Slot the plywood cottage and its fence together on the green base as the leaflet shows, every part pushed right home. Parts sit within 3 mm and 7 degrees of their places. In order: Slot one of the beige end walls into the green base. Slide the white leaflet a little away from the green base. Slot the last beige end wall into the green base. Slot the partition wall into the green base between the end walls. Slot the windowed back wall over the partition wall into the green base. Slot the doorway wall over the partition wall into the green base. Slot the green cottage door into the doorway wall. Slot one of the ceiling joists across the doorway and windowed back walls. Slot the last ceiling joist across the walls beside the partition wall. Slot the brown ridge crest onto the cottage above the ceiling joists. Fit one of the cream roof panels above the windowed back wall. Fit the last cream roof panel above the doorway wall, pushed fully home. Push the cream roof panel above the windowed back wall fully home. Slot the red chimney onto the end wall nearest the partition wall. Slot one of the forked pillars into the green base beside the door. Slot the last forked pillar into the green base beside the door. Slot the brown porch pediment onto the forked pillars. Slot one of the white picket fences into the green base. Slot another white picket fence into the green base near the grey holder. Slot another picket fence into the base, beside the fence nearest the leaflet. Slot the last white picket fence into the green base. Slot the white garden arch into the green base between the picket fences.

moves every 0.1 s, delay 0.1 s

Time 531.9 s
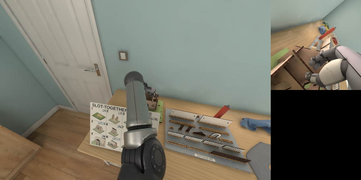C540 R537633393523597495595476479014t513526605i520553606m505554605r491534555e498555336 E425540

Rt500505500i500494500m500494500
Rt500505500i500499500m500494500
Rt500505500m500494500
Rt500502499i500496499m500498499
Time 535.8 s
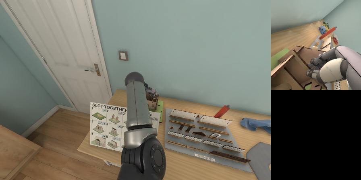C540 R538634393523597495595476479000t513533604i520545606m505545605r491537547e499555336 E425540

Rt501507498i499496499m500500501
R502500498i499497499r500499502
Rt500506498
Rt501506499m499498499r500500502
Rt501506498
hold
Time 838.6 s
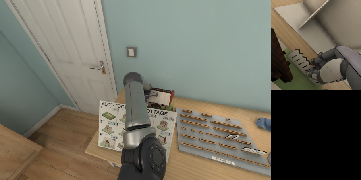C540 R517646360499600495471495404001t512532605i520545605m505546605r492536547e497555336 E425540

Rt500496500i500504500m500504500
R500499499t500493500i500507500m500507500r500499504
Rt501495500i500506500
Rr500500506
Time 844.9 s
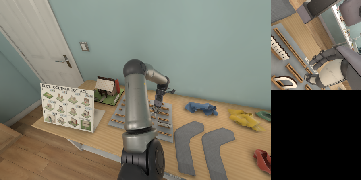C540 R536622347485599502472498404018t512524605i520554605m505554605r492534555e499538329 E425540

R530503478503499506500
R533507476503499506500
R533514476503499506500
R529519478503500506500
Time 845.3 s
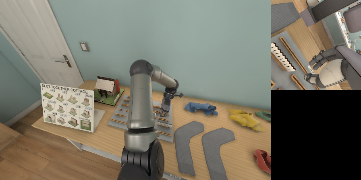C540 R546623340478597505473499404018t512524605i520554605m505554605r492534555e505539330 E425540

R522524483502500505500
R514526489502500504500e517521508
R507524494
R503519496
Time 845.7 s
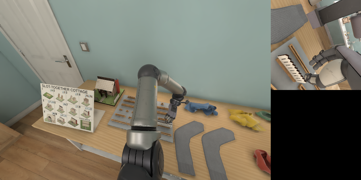C540 R553631335472596508473500404018t512524605i520554605m505554605r492534555e513545332 E425540

R501511498
hold
R499501499
hold
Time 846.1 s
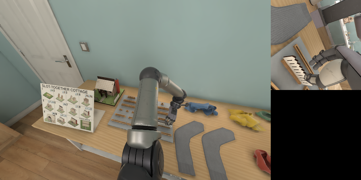C540 R554635334472596508473500404018t512524605i520554605m505554605r492534555e515548334 E425540

hold
hold
hold
R499499500
R498499500
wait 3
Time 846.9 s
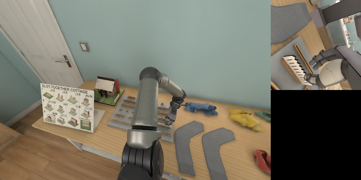C540 R553636334472596508473500404018t512524605i520554605m505554605r492534555e515548334 E425540

R498505500501499501500
R497512500
R496518499
R497519499t500504500i500497500m500496500
R498516499t500505500i500496500
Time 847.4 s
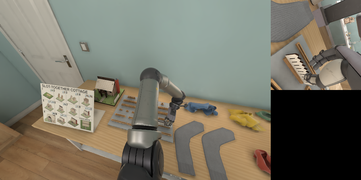C540 R553639335471595508474500403018t512524605i520554605m505554605r492534555e516549334 E425540

R499512499t500505500m500495500
R499507499t500505500i500496500m500495500
Rt500505500i500496500m500495500
Rt500505500i500496500m500495500
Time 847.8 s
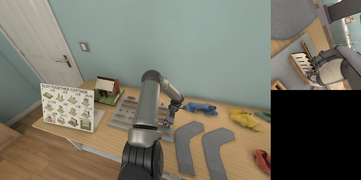C540 R553644334471595508474500403008t513529605i520550605m505549605r492534555e517552335 E425540

Rt500505500i500496500m500495500
Rt500500499i500496500m501500500
Rt500500499i500495500
Rt500506498i500499499m500497498
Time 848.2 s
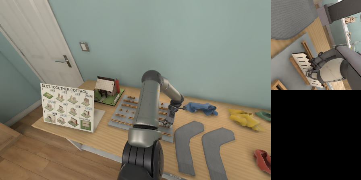C540 R553644334471595508474500403002t512532605i520546605m505546606r492534555e517552335 E425540

Rt501512497i499498499m499494498r500500498
Rt502517495i498496498m499492497
Rt502517494i498494497r500500497
R499496499t502515494i498493497m500492496
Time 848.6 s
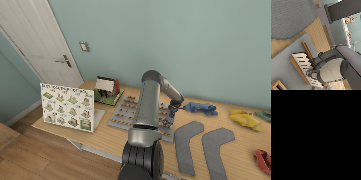C540 R553644334471595508474500403000t513533605i520546606m505545606r492534554e517552335 E425540

R499490499i499493497r500500498
R498483500m499491495r500500498
R497477500r500500498
R492474503
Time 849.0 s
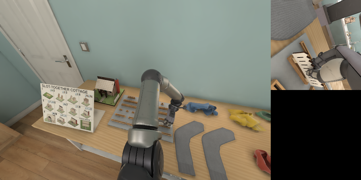C540 R553642334471595508474501403000t513534604i520546605m506545606r492534552e516550334 E425540

R484473507t501514495r500500498e484483495
R474475511
R464478515
R456482520m500492496r500501498
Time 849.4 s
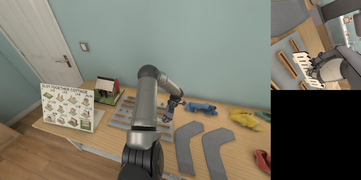C540 R548633337471595508474501403000t513534605i520546605m505545605r492534549e511544332 E425540

R450485523500501500500
R446487525
R444490526e478489493
R446492525r499501499e480493495
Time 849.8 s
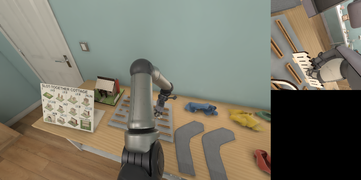C540 R532627344471595509473501404000t513534605i520546605m506545605r492535548e504537329 E425540

R449494523e482497497
R455495521
R460497518
R466498516
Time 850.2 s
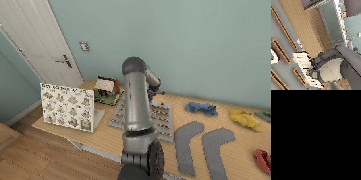C540 R515625353472596508473500404000t513534605i520546605m506545605r491536547e498535327 E425540

R471498513500501500500
R479498509
R488499504
R495499501
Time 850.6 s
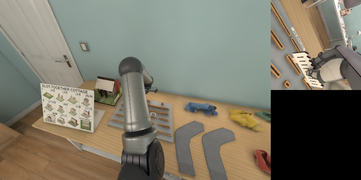C540 R504625358472596508473500404000t513534605i520546605m506545605r491536547e495535327 E425540

hold
hold
B501500500
B508498500
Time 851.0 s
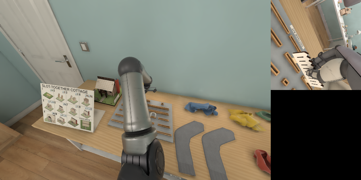C540 R503625358472595509472500404000t513534605i520546605m506545605r491536547e495535327 E425540

B521496500
B535493499
B547491499
B555489500
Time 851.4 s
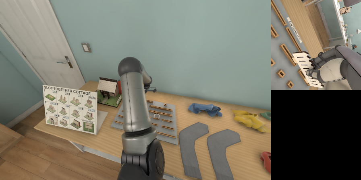C540 R502625359471595509472500404000t513534605i520546605m506545605r491536547e496535326 E425540

B557489500
B555490499
B549491499
B539492499
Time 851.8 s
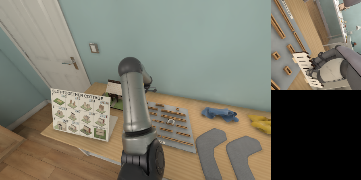C540 R503625358472596509472500404000t513534605i520546605m506545605r491536547e498535325 E425540

B526495500
B511498500
hold
hold
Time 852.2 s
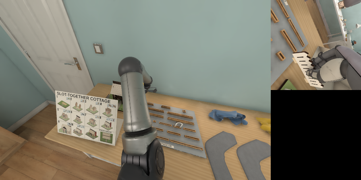C540 R504625358472596508472500404000t513534605i520546605m506545605r491536547e496535326 E426540

hold
hold
hold
hold
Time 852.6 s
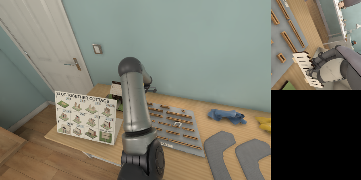C540 R503625358472595509472500404000t513534605i520546605m506545605r491536547e495535327 E425540

hold
R494499501
R488499505
R480499508500499501500
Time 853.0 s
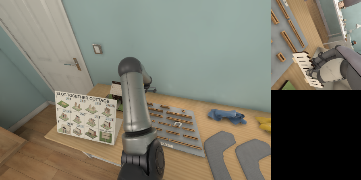C540 R502625359471595509472500404000t513534605i520546605m506545605r491536547e495535327 E425540

R476499510
R471500513501498501500
R467501515501498501500
R464503516501498501500m499491495
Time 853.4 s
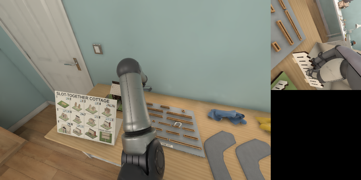C540 R494625363471595508474500403000t513534605i520546605m506545605r491536547e493536327 E425540

R465504515
R469507514500499501500
R474509511
R481511508
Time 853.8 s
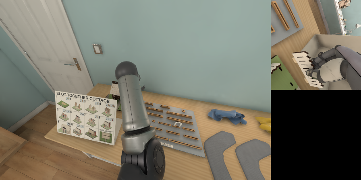C540 R482627368470595508476500403000t513533605i520546605m507545605r491536547e491540329 E425540

R488512505
R494509502
hold
hold
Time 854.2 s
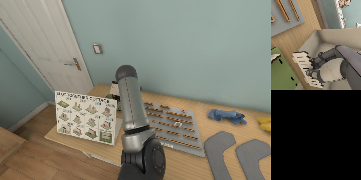C540 R478631370469595508476500403000t513533605i520546605m507545605r491536547e490544331 E425540

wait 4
R501499498
hold
hold
hold
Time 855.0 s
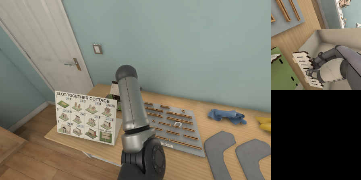C540 R478631370469595508476500403000t513533605i520546605m507545605r491536547e490545331 E425540

R499504500
R498508500501499500500
R498513500
R499516500
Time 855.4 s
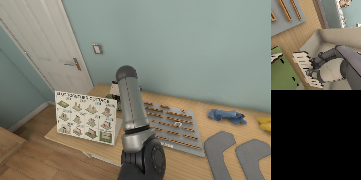C540 R478633370469595508476501403000t513533605i520546605m507545605r491536547e490545331 E425540

R500517499
R500517499
R500514499
R500510499
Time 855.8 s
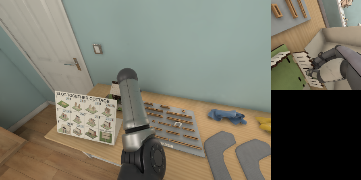C540 R478639370469595508477501403000t513533605i520546605m507545605r491536547e491549333 E425540

R500506499
hold
hold
hold
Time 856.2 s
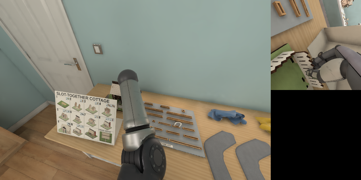C540 R478641370469595508477501403000t513533605i520546605m507545605r491536547e491551334 E425540

hold
R499500499
R499501499
R499502499501500499500t501514495i499494498m498490495
R499502499
R499503499
R500503499
